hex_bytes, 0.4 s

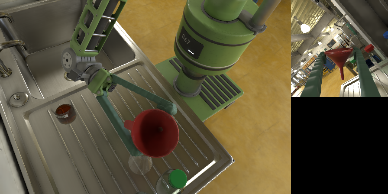R 67 447 181, 70 -9 -71, -54 58 -60, 109. Camera 1602, 9 85 52, 99 -11 0

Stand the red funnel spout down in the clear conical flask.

88F8517CD7AF8924383DF
